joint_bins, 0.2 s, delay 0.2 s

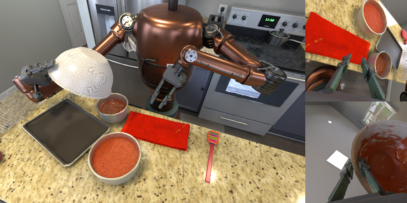R joints 38 41 -6 65 -18 83 46, 621 -300 366, 4 85 53, -59 45 -67, 18. L joints 67 59 -49 133 -112 78 93, 447 54 136, 43 -36 -83, 2 -91 41, 37. Torso joints 424. Camera 1029 175 712, -70 -18 -70, -28 96 4

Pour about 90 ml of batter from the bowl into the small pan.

127 126 129 128 130 126 130 1 128 128 128 128 128 128 128 69 128
